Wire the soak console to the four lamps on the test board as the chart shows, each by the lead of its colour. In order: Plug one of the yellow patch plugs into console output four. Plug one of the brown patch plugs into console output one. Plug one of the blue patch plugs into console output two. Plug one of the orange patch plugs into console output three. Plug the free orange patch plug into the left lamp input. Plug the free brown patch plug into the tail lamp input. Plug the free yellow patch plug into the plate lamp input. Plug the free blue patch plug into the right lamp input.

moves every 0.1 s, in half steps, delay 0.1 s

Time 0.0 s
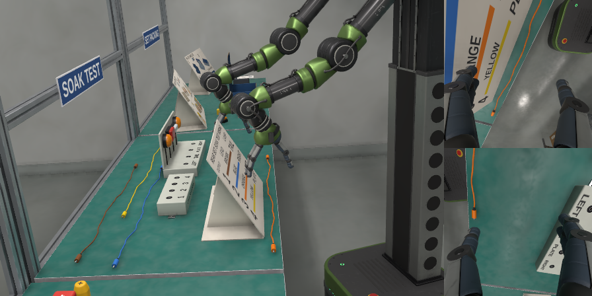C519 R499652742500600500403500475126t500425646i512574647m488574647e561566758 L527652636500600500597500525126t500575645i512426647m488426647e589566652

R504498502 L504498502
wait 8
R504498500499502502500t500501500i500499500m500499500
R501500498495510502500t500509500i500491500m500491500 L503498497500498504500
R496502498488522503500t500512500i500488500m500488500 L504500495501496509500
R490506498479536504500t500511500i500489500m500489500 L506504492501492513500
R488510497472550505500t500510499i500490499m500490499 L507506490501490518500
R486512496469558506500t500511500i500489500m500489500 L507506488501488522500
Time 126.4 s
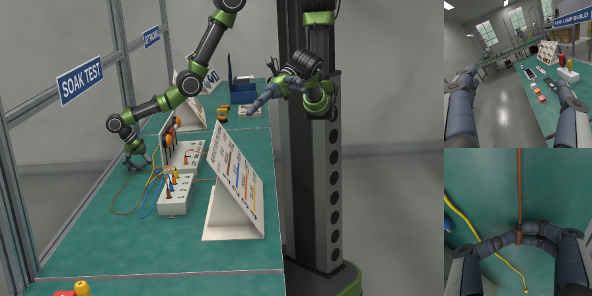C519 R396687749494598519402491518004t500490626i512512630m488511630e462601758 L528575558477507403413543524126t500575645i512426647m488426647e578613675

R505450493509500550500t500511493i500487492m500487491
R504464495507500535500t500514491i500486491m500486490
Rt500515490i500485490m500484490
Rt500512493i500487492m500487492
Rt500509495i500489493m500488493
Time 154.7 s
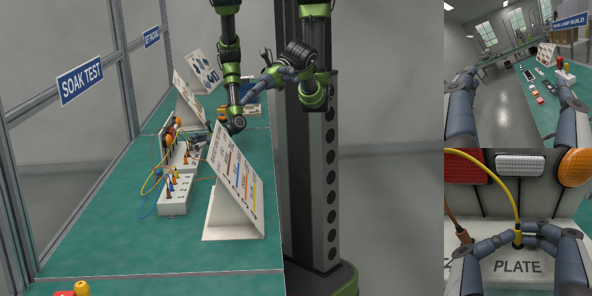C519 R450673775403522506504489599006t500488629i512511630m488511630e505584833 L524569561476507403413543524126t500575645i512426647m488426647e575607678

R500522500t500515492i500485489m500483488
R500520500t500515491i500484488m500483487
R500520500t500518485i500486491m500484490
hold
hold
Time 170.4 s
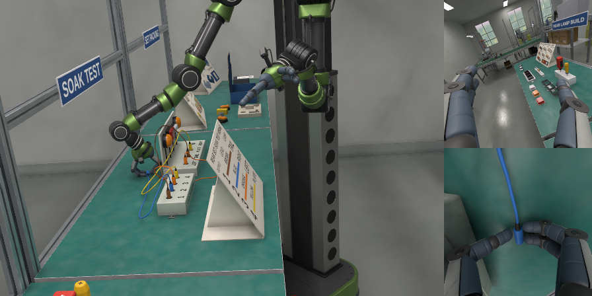C519 R408688734505598518401507488014t500484630i512515629m488515631e458593751 L524569561476507403413543524126t500575645i512426647m488426647e575607678

Rt500505500m500495500
Rt500499500i500497502m500500499
Rt500506496i500497499m500495497
Rt500514489i500491495m500489493
Rt500521483i500486491m500484490
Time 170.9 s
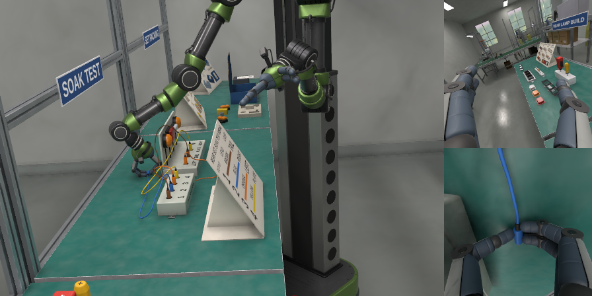C519 R408688734505598518401507488007t500487629i512512630m488512630e458593751 L524569561476507403413543524126t500575645i512426647m488426647e575607678

R504498502501502503500t500519485
R502492501499502513500t500517488
R500480500498502525500
R498466499497500542500
R499456497495500554500
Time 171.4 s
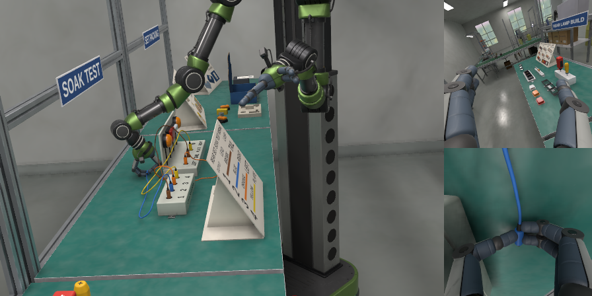C519 R408687734497598517401499489004t500491625i512512630m488512630e468599755 L524569561476507403413543524126t500575645i512426647m488426647e575607678

R497450497493502562500
R497454497494502556500
R497468497497502538500
hold
hold
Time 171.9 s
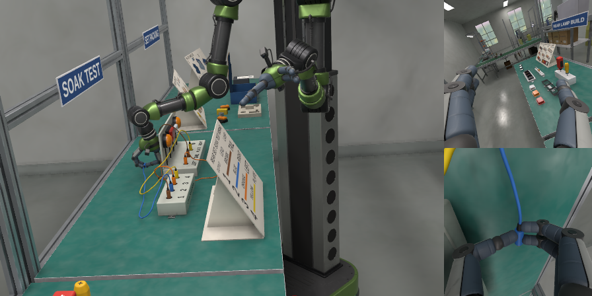C519 R406679734464592514407465491004t500491625i512512630m488512630e486605761 L524569561476507403413543524126t500575645i512426647m488426647e575607678

R511494500500498506500
hold
hold
R499496502
R484494502
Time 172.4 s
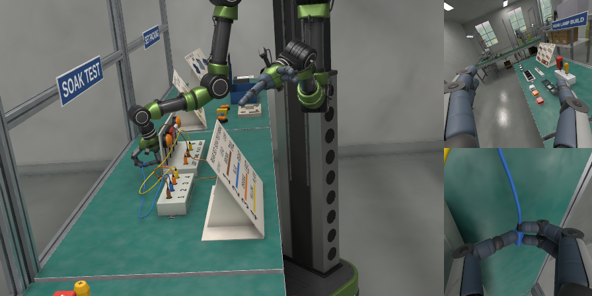C519 R405679733462592514407463491004t500491625i512512630m488512630e487605762 L524569561476507403413543524126t500575645i512426647m488426647e575607678

R466492503
R453492504
R444492505
R446492505
R462494503
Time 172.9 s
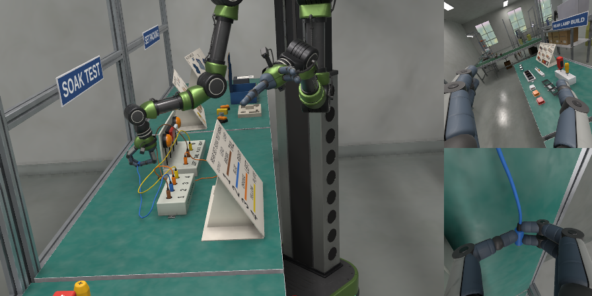C519 R397677734461591514408462490004t500491625i512512630m488512630e479603759 L525569561476507403413543524126t500575645i512426647m488426647e575607678

R481496503
hold
hold
hold
hold
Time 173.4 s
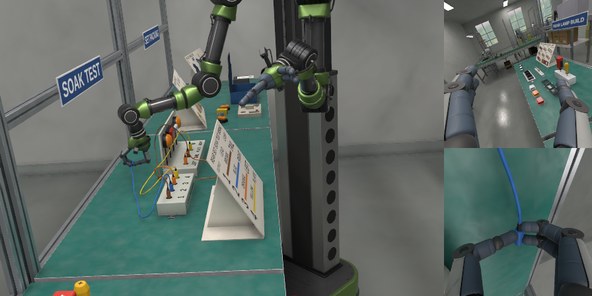C519 R394677734461591514408462490004t500491625i512512630m488512630e477603759 L524569561476507403413543524126t500575645i512426647m488426647e575607678

R500482485494504504500
R502462468488506508500
R507432442479510515500
R514412426472510521500
R524400417466512525500
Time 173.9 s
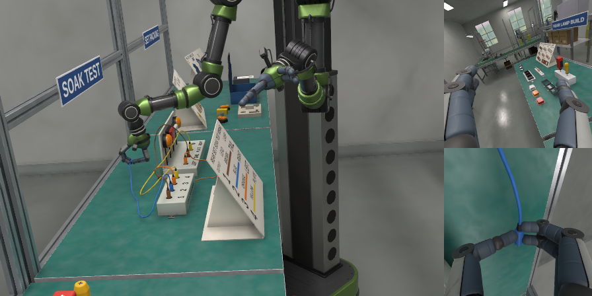C519 R394670728456590508410456497004t500491625i512512630m488512630e482604759 L524569561476507403413543524126t500575645i512426647m488426647e575607678

R535400417463512526500
R550402417461510527500
R565402417455510529500
R587404417449510533500
R606410423445510533500
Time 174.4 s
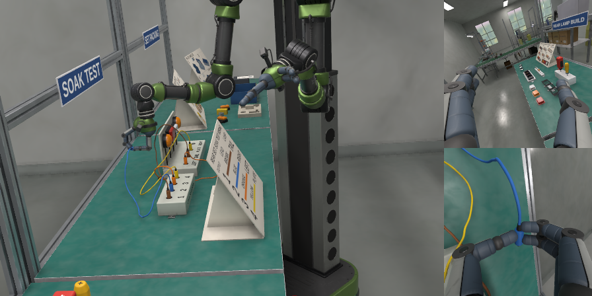C519 R403649709440579489421442519004t500491625i512512630m488512630e497607765 L524569561476507403413543524126t500575645i512426647m488426647e575607678

R622424432441508532500
R631438442438506528500
R629456457440506525500
R623470471443506522500
R614482487447504519500
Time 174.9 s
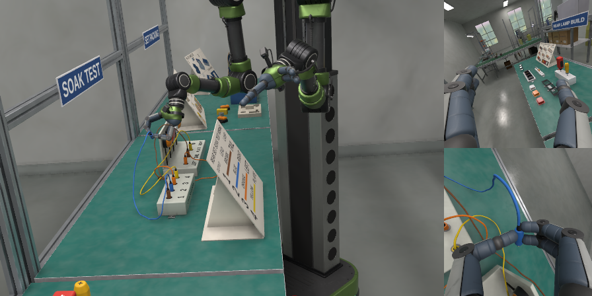C519 R428634695424555465435441548004t500491625i512512630m488512630e521605787 L525569561476507403413543524126t500575645i512426647m488426647e575607678

R606490501449504518500
R597498517453502515500
R588502533457502514500
R578508552461504516500
R567510567465506516500
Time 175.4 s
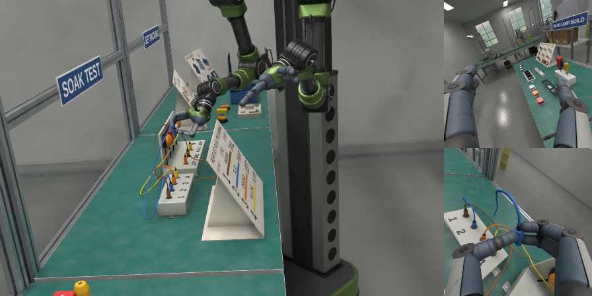C519 R447632696418534453442453567004t500491625i512512630m488512630e528598807 L524569561476507403413543524126t500575645i512426647m488426647e575607678

R550510567473504513500
R533506555483504510500
R523506544488502508500
R519506538491502507500
R516506539492502508500
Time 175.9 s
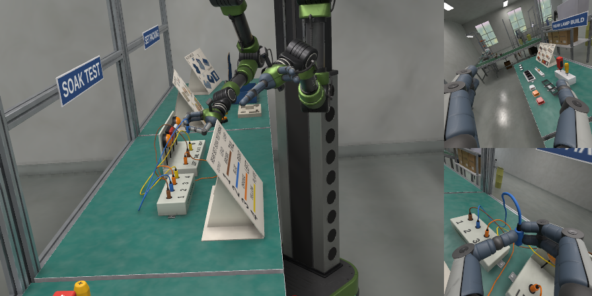C519 R457634708415518451448462576004t500491625i512512630m488512630e529588823 L524569561476507403413543524126t500575645i512426647m488426647e575607678

R513506542493504506500
R516506550492504508500
R526512578489504511500e513458542
R537516598486502512500e518450549
R536512589487500510500e504454547
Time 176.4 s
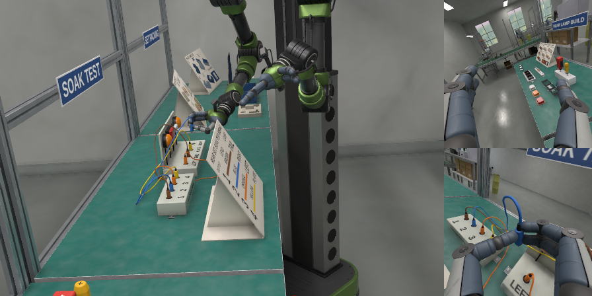C519 R461635720412509453453464581004t500491625i512512630m488512630e529581832 L524569561476507403413543524126t500575645i512426647m488426647e575607678

R529508566489498506500e460466548
R516508550494500504500e427478545
R507508546498502504500e442482534
R503510545498502504500e481484520
R506508542498502504500
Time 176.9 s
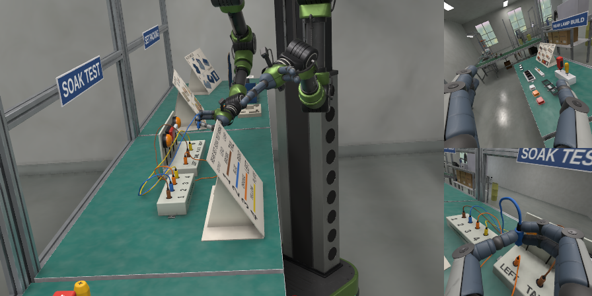C519 R465637734412503452454467582004t500491625i512512630m488512630e521575841 L524569561476507403413543524126t500575645i512426647m488426647e575607678

R511508546496502505500
R514514575493504506500
R516522607488508508500
R509528623488510508500
R503530621486514507500
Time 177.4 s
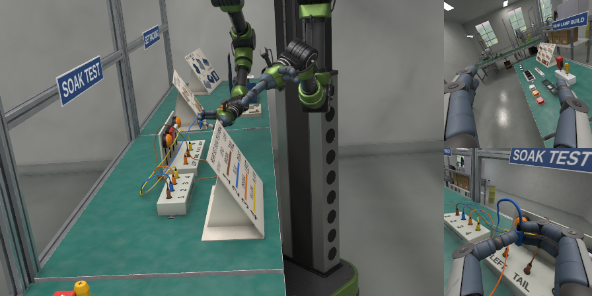C519 R467640746411498454457468585004t500491625i512512630m488512630e523571843 L525569561476507403413543524126t500575645i512426647m488426647e575607678

R497526599490514504500
R497522575492514503500
R497512544495510502500
hold
hold
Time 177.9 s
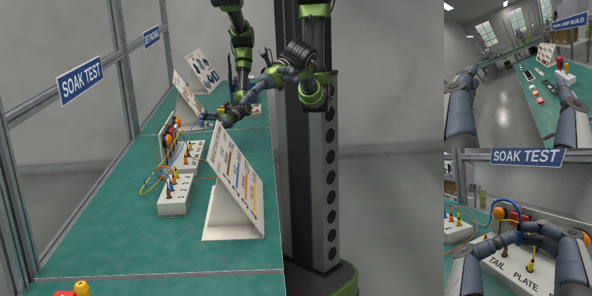C519 R467645767407492463466474590004t500491625i512512630m488512630e522570845 L524569561476507403413543524126t500575645i512426647m488426647e575607678

hold
hold
R498500521496508500500
R494500545491518501500
R487502581486530498500
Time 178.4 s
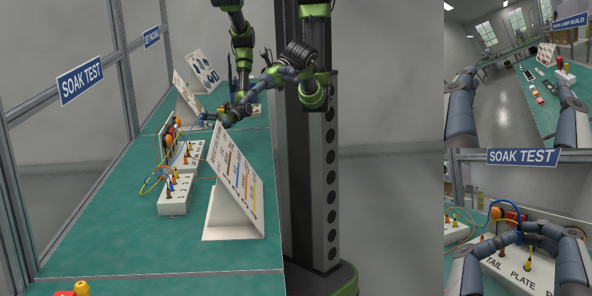C519 R466645770406491467470476592004t500491625i512512630m488512630e523570844 L524569561476507403413543524126t500575645i512426647m488426647e575607678

R482508605482540497500
R476520618482544490500
R470536618485544485500
R461560597489538476500
R452582569494530467500
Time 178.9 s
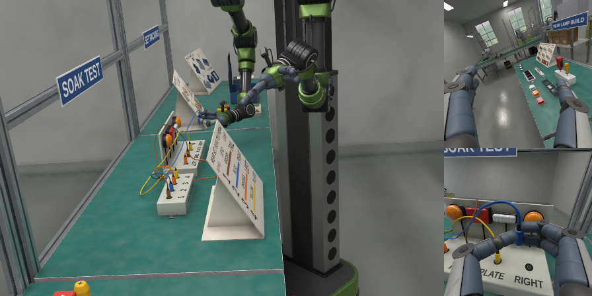C519 R461650793400497496496488599004t500491625i512512630m488512630e523570844 L525569561476507403413543524126t500575645i512426647m488426647e575607678

R449592533497522466500
R452590506500516470500
R464572492499510476500
R477550488500506485500
R488526493
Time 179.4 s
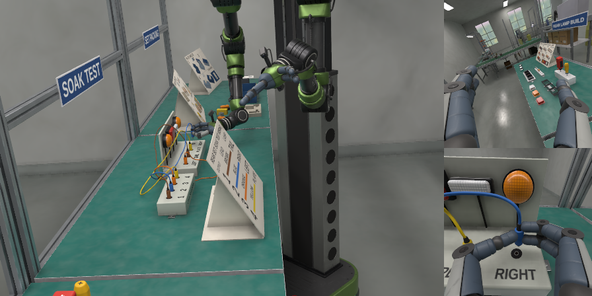C519 R451667797402517507505489599004t500491625i512512630m488512630e509576841 L524569561476507403413543524126t500575645i512426647m488426647e575607678

hold
R501502498501500498500
hold
hold
hold
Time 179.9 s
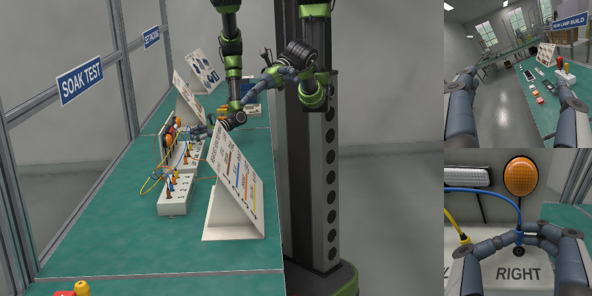C519 R451669796402518507505488599004t500491625i512512630m488512630e508577841 L524569561476507403413543524126t500575645i512426647m488426647e575607678

R502502501
R504506502
R504510502
R504512502
R502514501
R501514498
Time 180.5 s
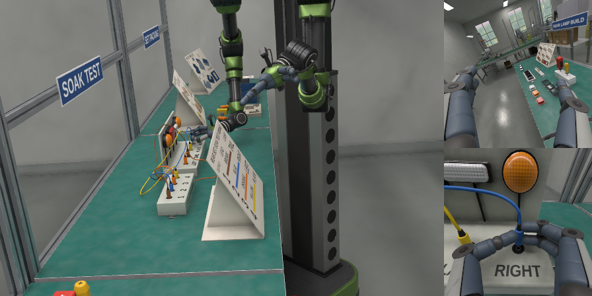C519 R451671796402518507505488599004t500491625i512512630m488512630e508578839 L524569561476507403413543524126t500575645i512426647m488426647e575607678

R501516498
R502516501
R502518501
R502520501
R500520500
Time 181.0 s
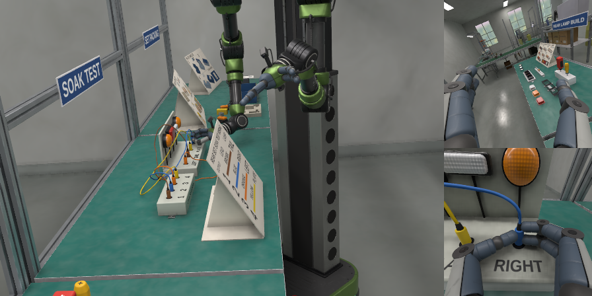C519 R452674796402518507505488599004t500491625i512512630m488512630e509580837 L525569561476507403413543524126t500575645i512426647m488426647e575607678

R500518500
hold
hold
R499516502
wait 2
R497504501
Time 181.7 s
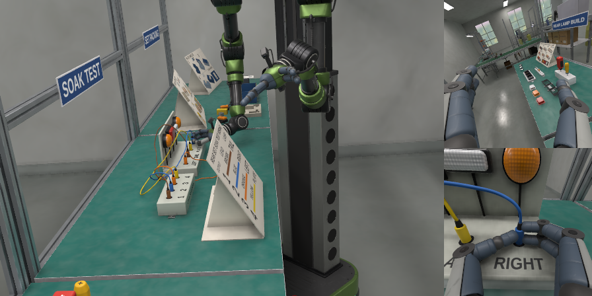C519 R452674796402518507505488599004t500492625i512513630m488513631e509581837 L525569561476507403413543524126t500575645i512426647m488426647e575607678

R497494501
R497492501
hold
hold
hold
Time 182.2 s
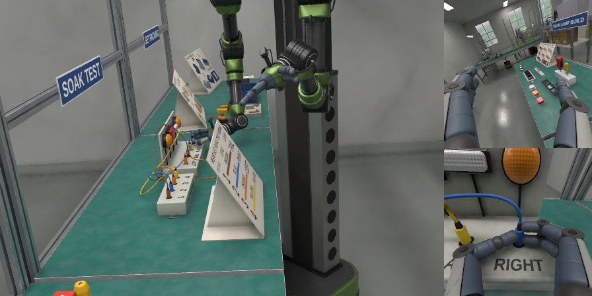C519 R452674796402519507505488599004t500492625i512513630m488512630e509580838 L524569561476507403413543524126t500575645i512426647m488426647e575607678

hold
R500506500
R502516501
R502518501
R499514502
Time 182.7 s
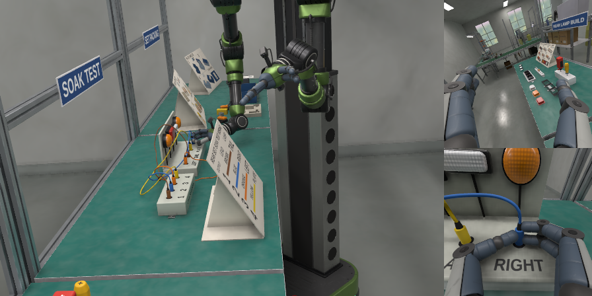C519 R452674796402517507505488599004t500492625i512513630m488513631e509581836 L525569561476507403413543524126t500575645i512426647m488426647e575607678

R497506501
R497500501
R497498501
hold
hold
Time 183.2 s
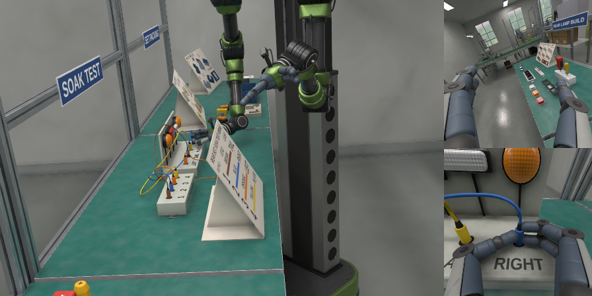C519 R452674796402518507505488599004t500492625i512513630m488512631e509580837 L524569561476507403413543524126t500575645i512426647m488426647e575607678

hold
Rt500515490
Rt500509494i500490494m500489493
Rt500498501i500499499m500499498
Rt500489504i500506501m500506500
Rt500488504i500507501m500507500
Rt500488504i500507500m500507500
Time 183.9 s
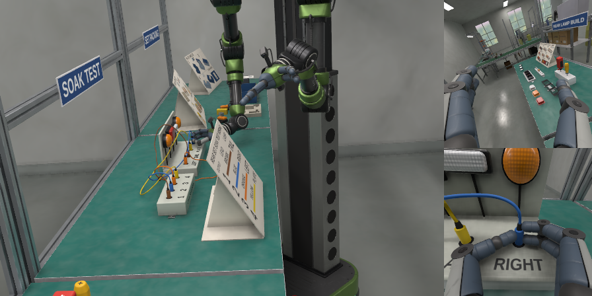C519 R452674796402518507505488599008t500488626i512514630m488514630e509580837 L525569561476507403413543524126t500575645i512426647m488426647e575607678

Rt500495501i500504500m500504500
Rt500499500i500501500m500501500
hold
Rt500501500
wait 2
R511496500t500491500i500509500m500509500
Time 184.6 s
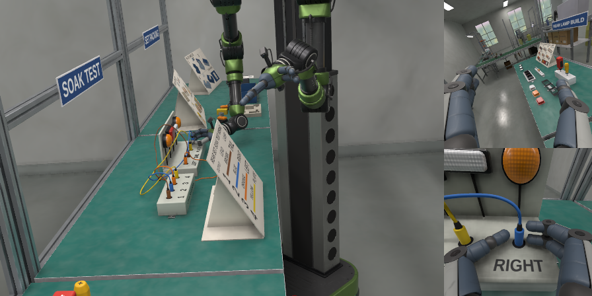C519 R451674796402518507505488599023t500479629i512520631m488520630e508580837 L524569561476507403413543524126t500575645i512426647m488426647e575607678

R527494498t500489500i500511500m500511500
R549488497
R570478495499500502500
R578452494499502508500
R577422493498504514500
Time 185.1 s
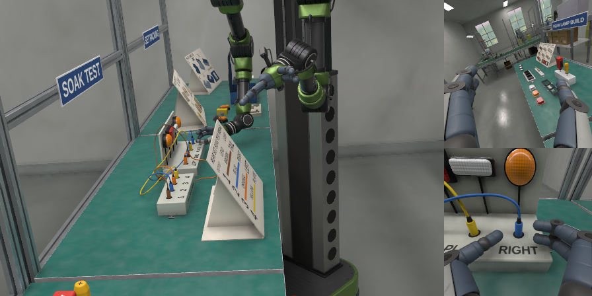C519 R460672796402518507505488599045t500469629i512530631m488530630e520579837 L524569561476507403413543524126t500575645i512426647m488426647e575607678

R550390489496506524500
R519372480495508533500
R474380469491508531500
R442404463489508526500
R431434462489508517500
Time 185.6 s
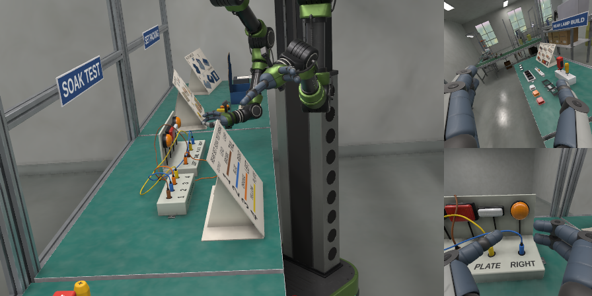C519 R464647791401499513513495599045t500468629i512531631m488531630e540571837 L525569561476507403413543524126t500575645i512426647m488426647e575607678

R442456467491506511500
R465476479
hold
hold
hold
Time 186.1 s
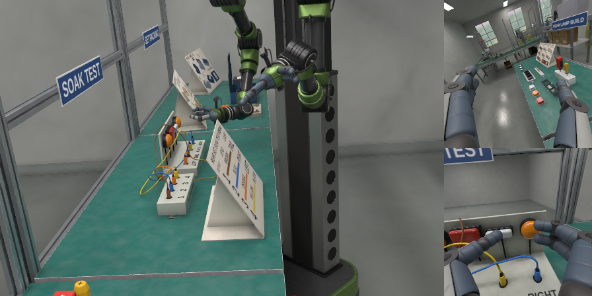C519 R456641787401495516516499599045t500468629i512531631m488531630e530572840 L524569561476507403413543524126t500575645i512426647m488426647e575607678

hold
hold
hold
hold
hold
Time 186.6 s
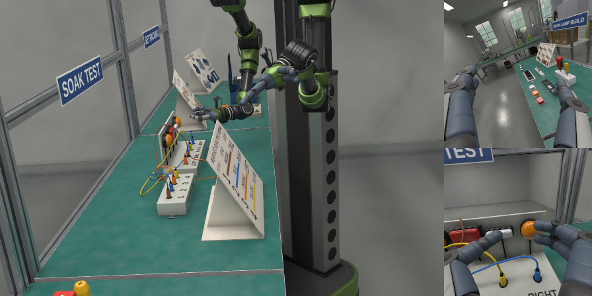C519 R456641787401495516516500599045t500468629i512531631m488531630e530572840 L524569561476507403413543524126t500575645i512426647m488426647e575607678

hold
hold
hold
hold
hold
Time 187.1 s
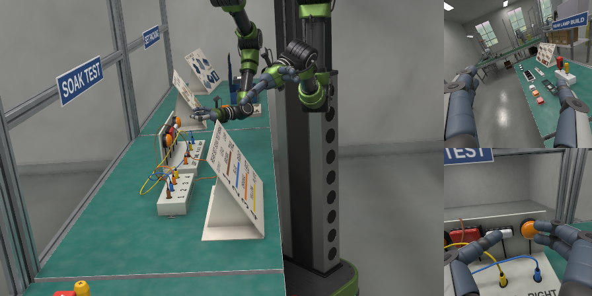C519 R456641787401495516516500599045t500468629i512531631m488531630e530572840 L524569561476507403413543524126t500575645i512426647m488426647e575607678

hold
hold
hold
hold
hold
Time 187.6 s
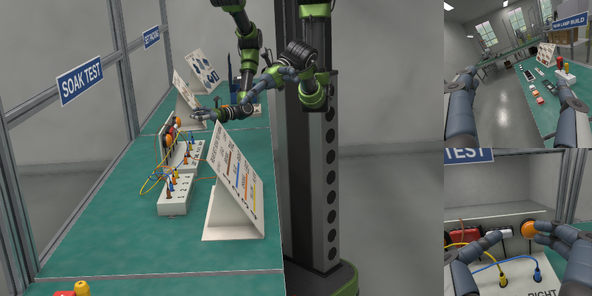C519 R456641787401495516516500599045t500468629i512531631m488531630e530572840 L524569561476507403413543524126t500575645i512426647m488426647e575607678

done
